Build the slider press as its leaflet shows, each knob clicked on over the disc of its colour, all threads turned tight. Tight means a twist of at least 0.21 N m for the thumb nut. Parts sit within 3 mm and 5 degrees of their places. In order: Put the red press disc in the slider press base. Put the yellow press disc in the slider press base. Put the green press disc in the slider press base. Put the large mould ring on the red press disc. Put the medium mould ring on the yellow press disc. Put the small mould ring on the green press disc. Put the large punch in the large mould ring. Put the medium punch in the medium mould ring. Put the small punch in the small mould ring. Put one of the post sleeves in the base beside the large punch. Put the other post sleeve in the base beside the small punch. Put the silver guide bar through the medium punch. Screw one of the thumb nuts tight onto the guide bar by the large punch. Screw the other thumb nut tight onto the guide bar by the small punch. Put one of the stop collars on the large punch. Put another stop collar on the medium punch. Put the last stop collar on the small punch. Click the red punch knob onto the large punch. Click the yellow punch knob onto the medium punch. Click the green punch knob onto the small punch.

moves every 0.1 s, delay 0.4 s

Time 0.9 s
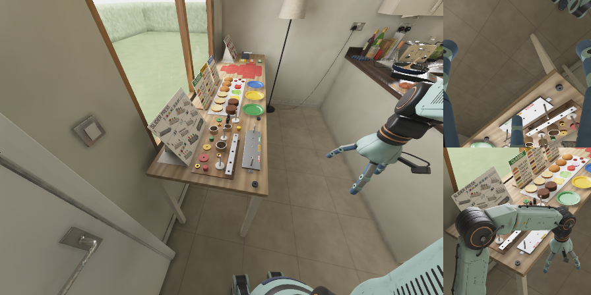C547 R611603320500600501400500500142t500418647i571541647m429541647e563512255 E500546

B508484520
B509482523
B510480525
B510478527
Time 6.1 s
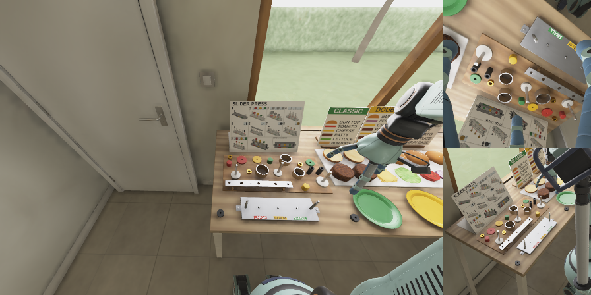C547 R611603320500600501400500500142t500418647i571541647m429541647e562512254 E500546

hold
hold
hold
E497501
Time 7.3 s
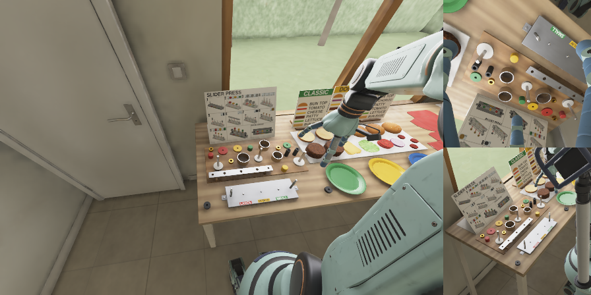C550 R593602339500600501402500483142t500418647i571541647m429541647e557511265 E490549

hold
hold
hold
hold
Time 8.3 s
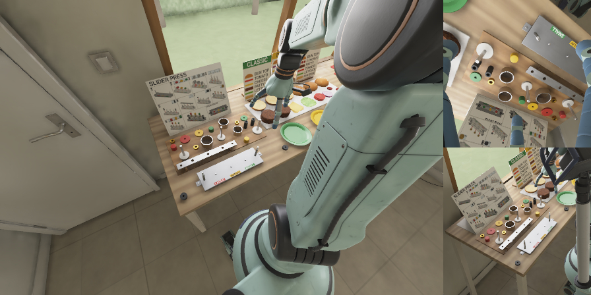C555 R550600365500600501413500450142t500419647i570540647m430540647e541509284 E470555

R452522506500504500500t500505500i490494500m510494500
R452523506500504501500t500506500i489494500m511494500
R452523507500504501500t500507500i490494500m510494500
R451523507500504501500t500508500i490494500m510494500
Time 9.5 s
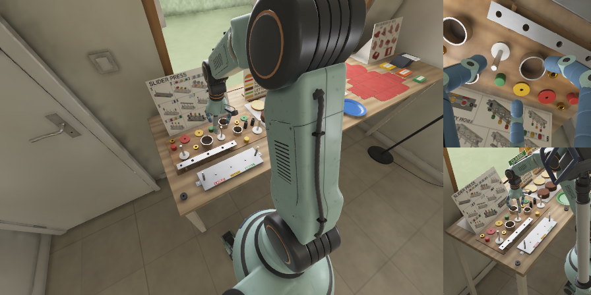C555 R494627372501600500407501464075t500452647i539522647m461522647e525519304 E470555

R452523507500503501500
R455522506500503501500i501501500m499501500
R458521505501503501500
R469515505501503501500
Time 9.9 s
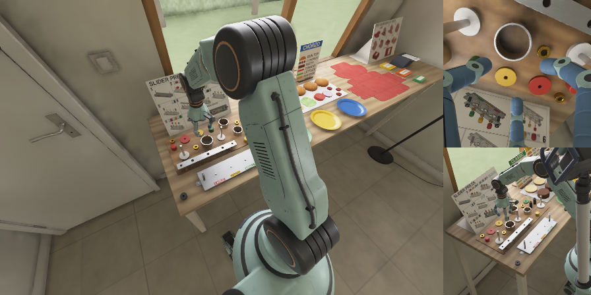C555 R472638375501600500405500470067t500457646i536520646m465520646e513529312 E470555

R481509503
R492504501
R498501500500500500500
hold
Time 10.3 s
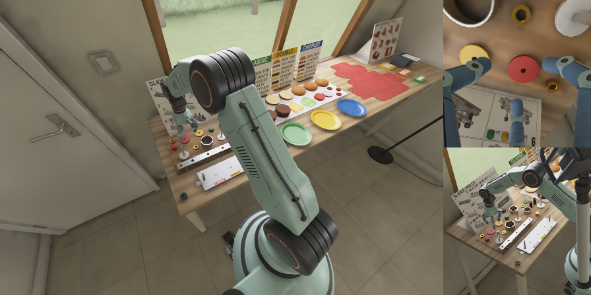C555 R453647378500600500403500475069t500457647i537521647m463521647e501542318 E470555

R500500500
R500501500
R500506501
R499513501
R498522502
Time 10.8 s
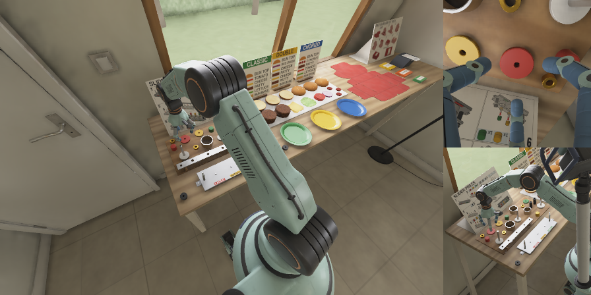C555 R450649378500600500403500476070t500457647i537521647m463521647e498546319 E470555

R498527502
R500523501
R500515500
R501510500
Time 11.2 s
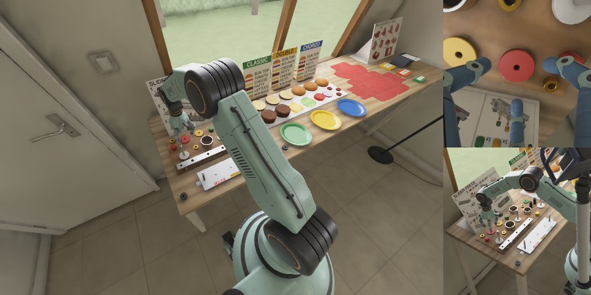C555 R449653379500600500403500476070t500457647i537521647m463521647e497547320 E470555

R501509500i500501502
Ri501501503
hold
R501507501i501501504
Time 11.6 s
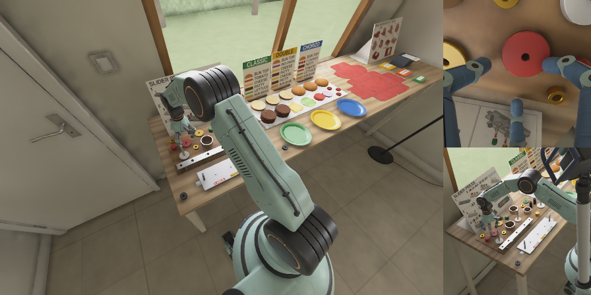C555 R448660379499600499403499476069t500457647i537521645m463521647e495552323 E470555

R501503501i502501504
R501497500502501499500i502501504
R502488495502505499500
R504479490502509499500i502501501
R505479487502511500500i500500499
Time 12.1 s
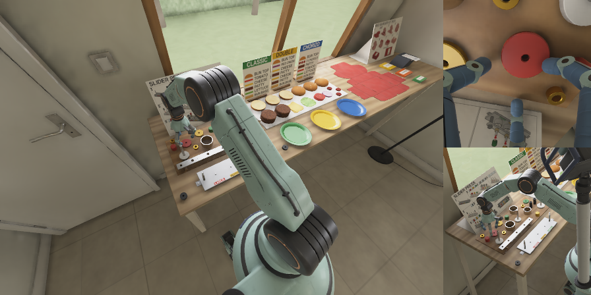C555 R449659379499600498403499476069t500457647i536521645m463521647e495552323 E470555

R505487486501511500500i499499498
R504493490500508500500
R502496494499506500500
hold
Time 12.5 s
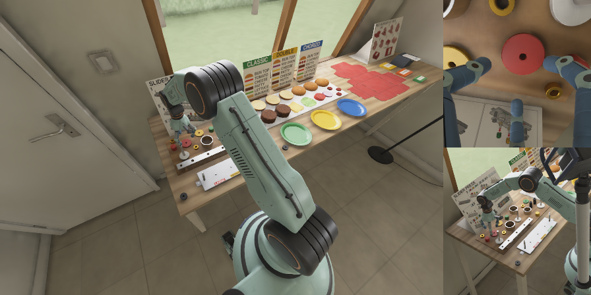C555 R450654377500600500402500483070t500457647i538522649m463521647e497547320 E470555

hold
hold
R501506500
R501512500
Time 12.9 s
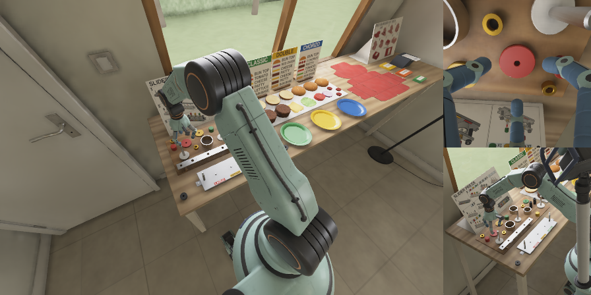C555 R452650372500600500400500496069t500457647i537521647m463521647e499542316 E470555

R500519500
R500524499
R500521499
R500513500
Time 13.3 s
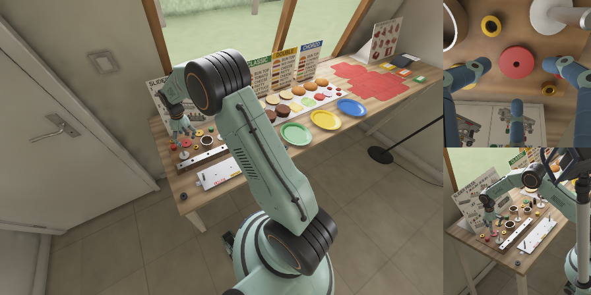C555 R452651372500600500400500496069t500457647i537521647m463521647e499542317 E470555

R500506500501500500500
hold
hold
hold
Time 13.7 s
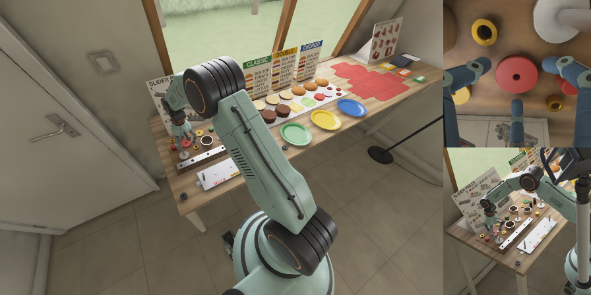C555 R452660372500600499400500496069t500457647i537521647m463521647e497546319 E470555

Rt500505500i496498500m504498500
hold
Rt500505500m504498500
Rt500505500i496498500m504498500
Rt500505500i496498500m504498500
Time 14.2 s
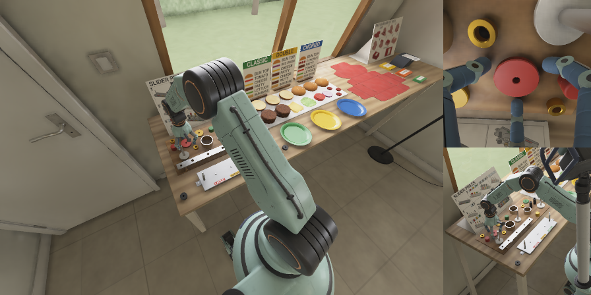C555 R452661372499600500400500496069t500457647i537521646m463521646e497547319 E470555

Rt500505500i496498500m504498500
Rt500505500i496498500m504498500
Rt500505500i496498500m504497500
Rt500500499i496498500m500499500
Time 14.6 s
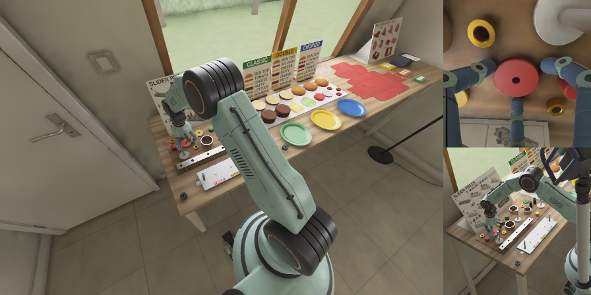C555 R452661372499600500400499496062t500462647i535520646m466520646e497547319 E470555

Rt500503499i496498499m504497499
Rt500506498i492495498m508495498
Rt500507498i492495498m509495497
R500498500
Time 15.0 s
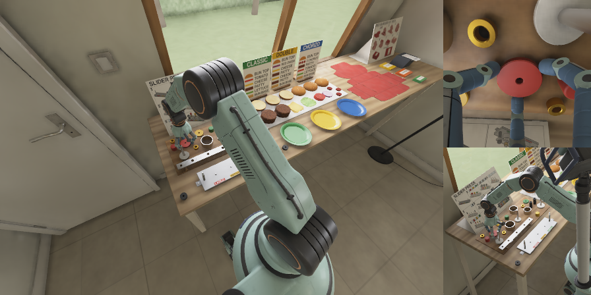C555 R452661372499600500400499496054t500468647i533519647m469518647e497547319 E470555

R500491500
R500481500i492496498m508495498
R500472500
R500468500
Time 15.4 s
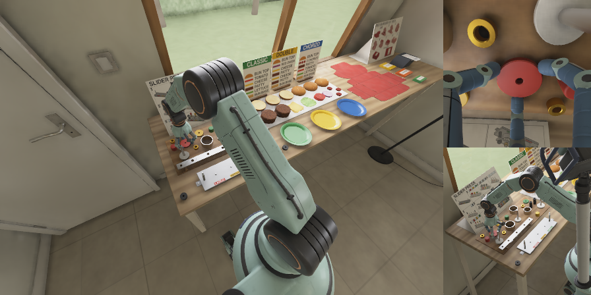C555 R452661372500600500400500496052t500469646i532518646m470518646e497547319 E470555

R500466500
R501467499
R502466498
R509471490
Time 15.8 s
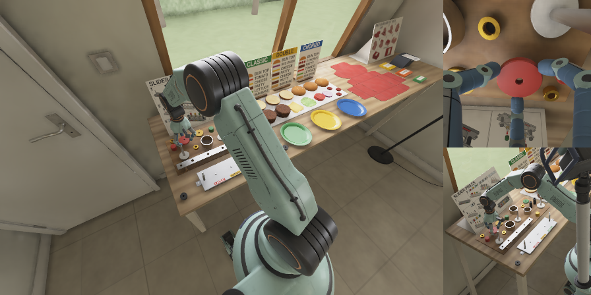C555 R452652372500600501400500496052t500469646i532518646m470518646e498543317 E470555

R521482477500501500500
R531492466
R534498462499502499500
R535500462499502499500
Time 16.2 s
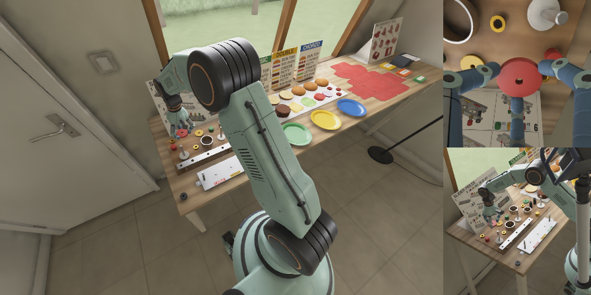C555 R453637371500600501400500496052t500469646i532518646m470518646e502536313 E470555

R534500463
R535499462499501500500
R535499461499502500500
R534501462
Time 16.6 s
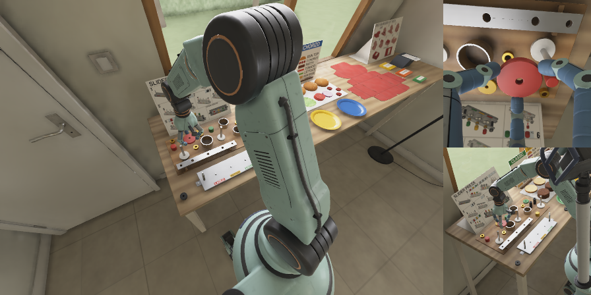C555 R466634356500600500400500499052t500469646i532518646m470518646e511524303 E470555

R533503463500501499500
R529510467500502499500
R523521474
R514529484
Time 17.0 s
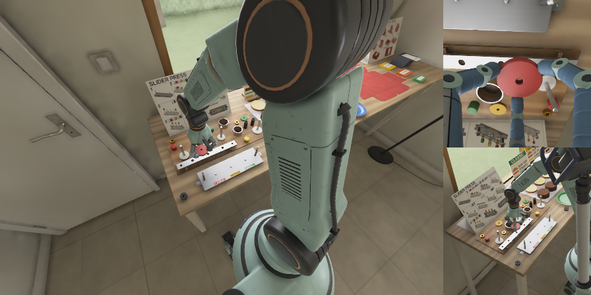C555 R481634339499600500400499501052t500469646i532518646m470518646e521514291 E470555

R507533492
R502529498499500500500
R501522500
R500513500
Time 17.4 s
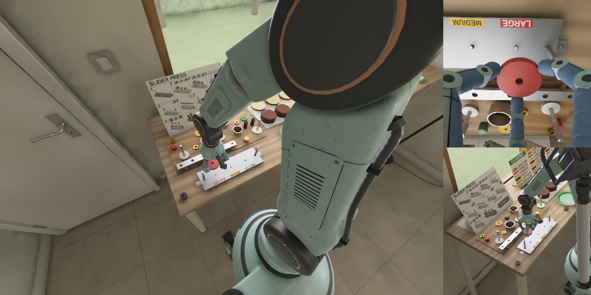C555 R493641327500600501400500503052t500469646i532518646m470518646e527510284 E470555

hold
R500501500
hold
hold
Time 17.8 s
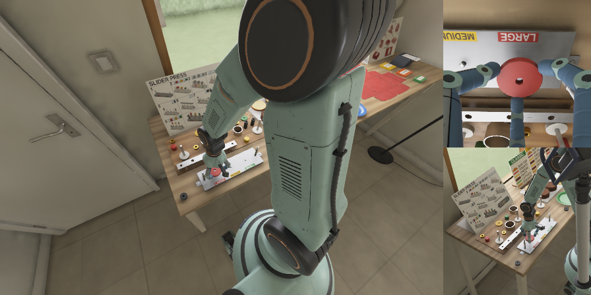C555 R494652325500600500400500503052t500469646i532518646m470518646e522514291 E470555

R501503500
R502507500
R502509500
R501509500
R501509500
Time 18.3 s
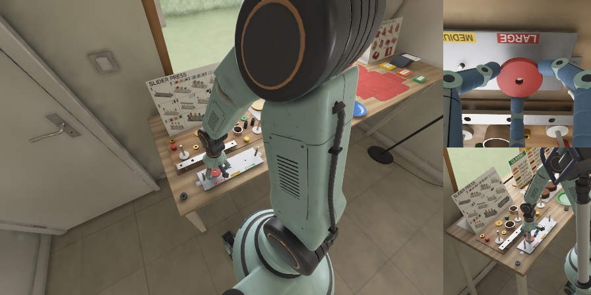C555 R494653325500600500400500503052t500469646i532518646m470518646e521515292 E470555

R500508500
R500507500
R500506499
hold
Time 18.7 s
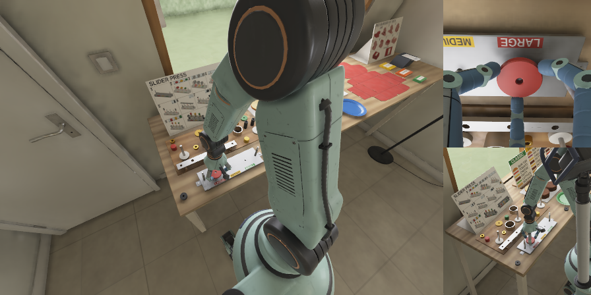C555 R495657325500600500400500503052t500469646i532518646m470518646e519517295 E470555

R500501500
hold
hold
Rt500504499i494496498m506497498
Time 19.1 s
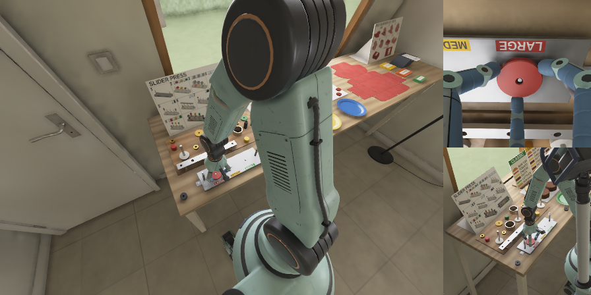C555 R495660325500600500400500503052t500469646i532518646m470517646e517519298 E470555

Rt500501500i498499500m502499500
Rt500499500i501501500m499501500
Rt500497500i503502500m497502500
Rt500495500i504503500m495503500
Rt500492500i505503500m494503500
Rt500494500
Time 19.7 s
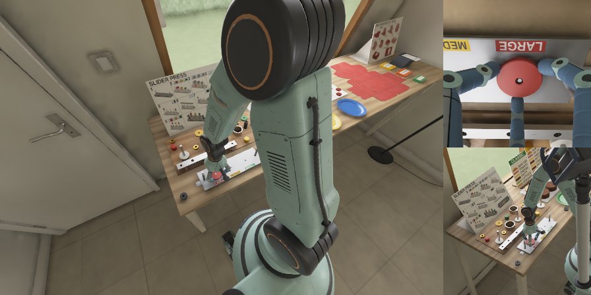C555 R495660325500600500400500503054t500468646i533519646m470518646e517519298 E470555

Rm495502500
hold
Rm497501501
R500499500m499501501
R500493500
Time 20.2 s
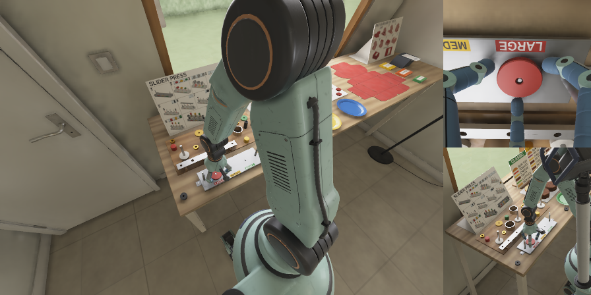C555 R495660325500600500400500503066t500460646i537521646m465521646e517519298 E470555

R500486500i497498500m502499500
R500476500m503498500
R500469501
R499466503m502499500
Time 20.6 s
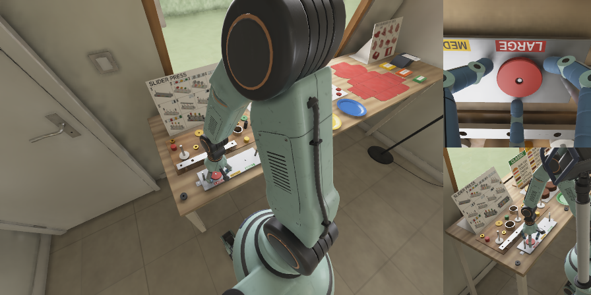C555 R495660325500600500400500503070t500459646i538522646m461522647e517518298 E470555

R496469509500501500500
R489481525500502500500
R483495540500502500500
R480503548500503499500
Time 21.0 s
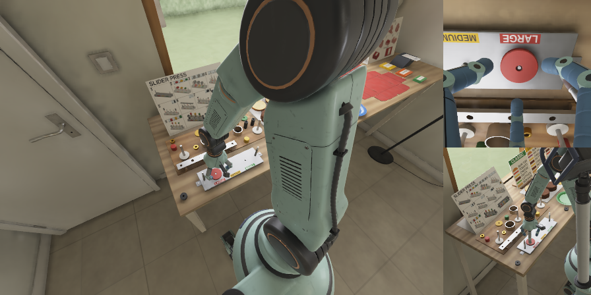C555 R495650325500600500400500503066t500459646i536520646m463521647e523513290 E470555

R480505549500504499500
R481505547500503500500
R481505547501503501500
R481506547501503501500
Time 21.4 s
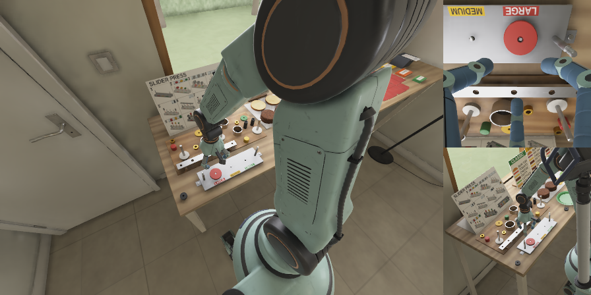C555 R491641333500600500400500505065t500459646i535520646m464521647e524513290 E470555

R480506548501503500500
R480505549501503500500
R481505547501503500500
R482507544501503500500
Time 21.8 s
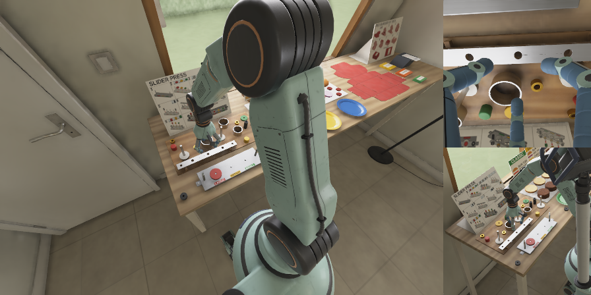C555 R482643357500600500401500510065t500459646i535520646m464521647e516522304 E470555

R483509539501503500500
R489511527
R495511514
R498507505
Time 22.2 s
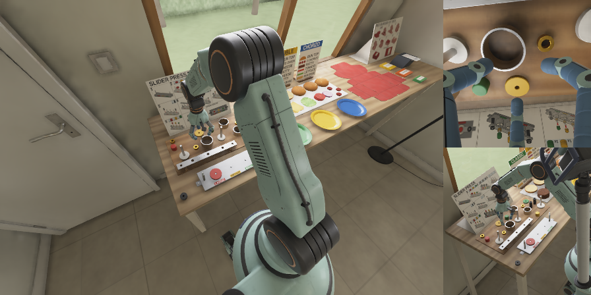C555 R473645378500600499401501515065t500459646i535520646m464521647e510535317 E470555

hold
hold
hold
R500505500
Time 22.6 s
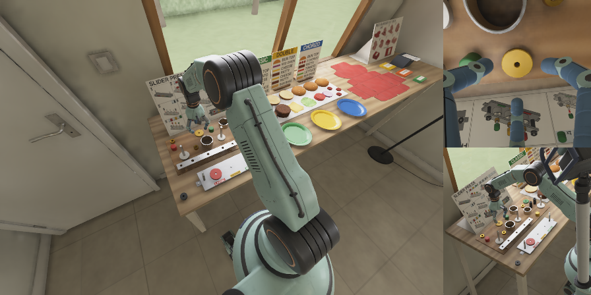C555 R468650390501600500401501517065t500459646i535520646m464521647e506546325 E470555

R501511499
R501519499
R500523499
R500520500
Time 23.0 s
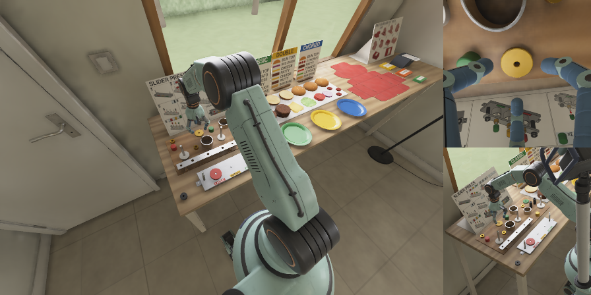C555 R468651390501600500401500517065t500459646i535520646m464521647e506546325 E470555

R500513500
R500506500
hold
hold
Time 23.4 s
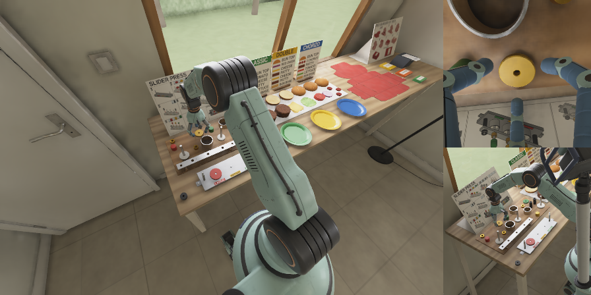C555 R468658390501600500401500517065t500459646i535520646m464521647e505550327 E470555

Rt500505500i496498501m505497500
hold
Rt500505500m501500499
R501502500500500500500t500505500i495497500m501500499
Rt500505500i495497500
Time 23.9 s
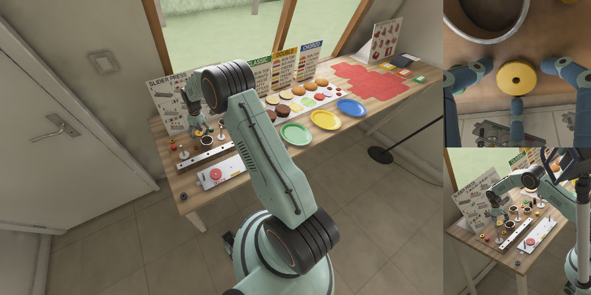C555 R468661390500600500401500517065t500459646i535520646m464521647e504551328 E470555

Rt500505500
Rt500505500i495497500
Rt500505500i495497500
Rt500505500i495497500
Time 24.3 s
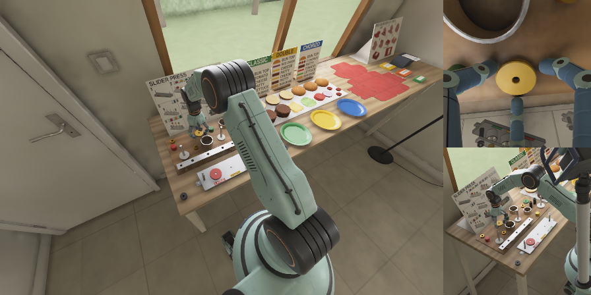C555 R468661390500600500401500517059t500466646i533519647m466520647e504551328 E470555

Rt500505500i495497500
Rt500505500i495497500
Rt500501500i499499500
Rt500503498i494496498m505497499
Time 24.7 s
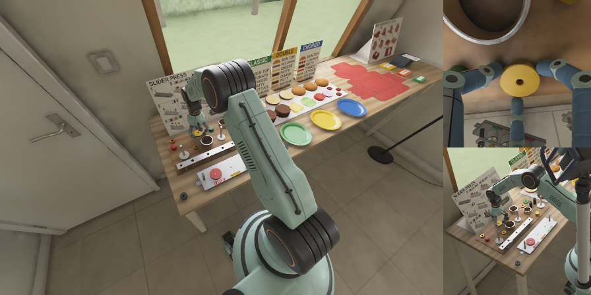C555 R468661390500600500401500517052t500472647i530517647m466520646e505551328 E470555

Rt500505497i490494496m510494498
R500498500
R500490500i491496497
R501479499
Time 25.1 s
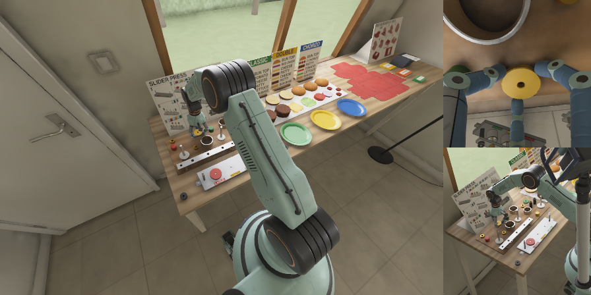C555 R468661390500600500401500517048t500476647i528517647m466520646e505551328 E470555

R504470496m509496498
R510469487
R520476475500498500500
R527486466
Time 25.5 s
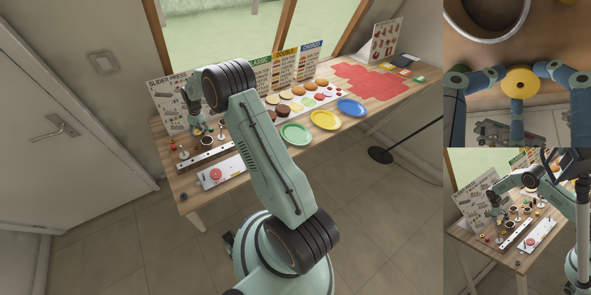C555 R468659390500600500401500517045t500477646i527515646m467519646e505550327 E470555

R531495461499497500500
R533501459499497500500
R534503458499497500500
R533503459499497499500
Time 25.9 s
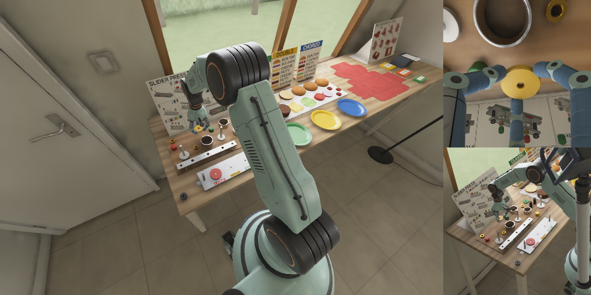C555 R473648384500600501401500516045t500477646i527515646m467519646e509539320 E470555

R533503458499497499500
R533503458499497500500
R534503459500497500500
R532504461500498499500
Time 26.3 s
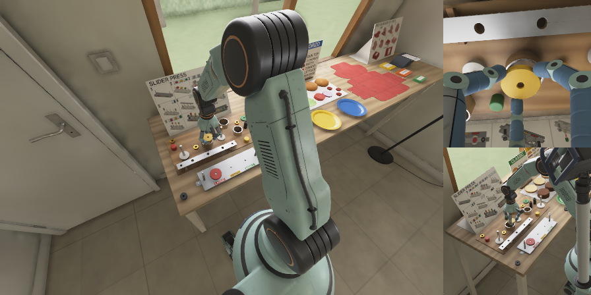C555 R487647367499600501401499512045t500477646i527515646m467519646e517526310 E470555

R529506463499498499500
R523509471499498500500
R514511482
R507509492
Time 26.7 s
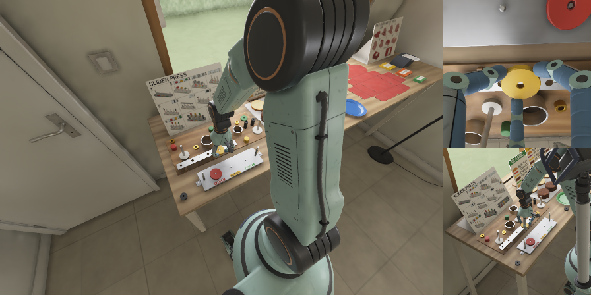C555 R502649348499600501400499507045t500477646i527515646m467519646e525517300 E470555

R502504498499499499500
R500501500
Rt500504499i491497498m510497498
hold
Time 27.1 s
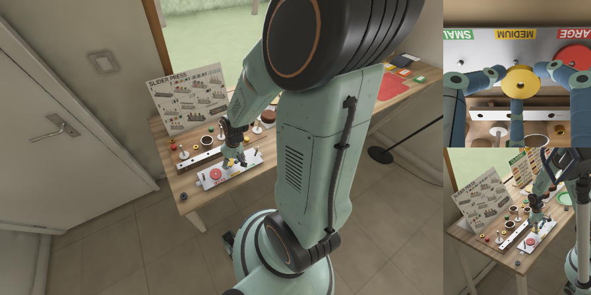C555 R512652336499600501400499505045t500477646i527515646m467519646e528514296 E470555

R501502499
R503505498501500500500
R504507498
R504508498501501501500
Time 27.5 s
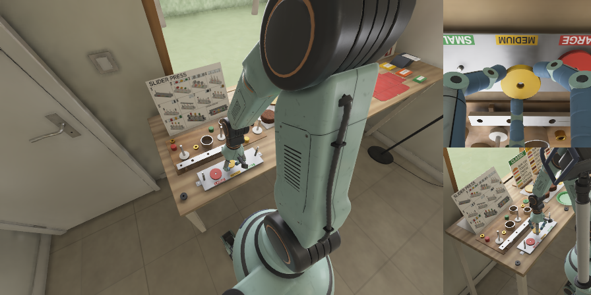C555 R513654335500600500400500504045t500477646i527515646m467519646e528515296 E470555

R503508499
R502508499
R501507499
R500507500
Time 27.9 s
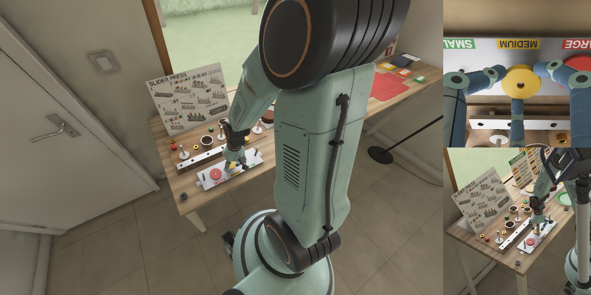C555 R514656334500600500400500504045t500477646i527515646m467519646e528516298 E470555

R500505500
R500502500
hold
hold
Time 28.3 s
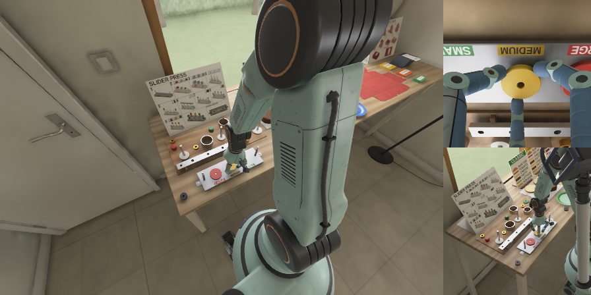C555 R515659334499600501400499505045t500477646i527515646m467519646e527517300 E470555

R500501500t500502499i495499499m505498499
Rt500499500i500499500m501500500
Rt500498500i502501500m498501500
Rt500496500i504502500m497502500
Rt500484500i510506500m491505500
Rt500482500i514509500m487508500
Rt500484500i514509500m487508500
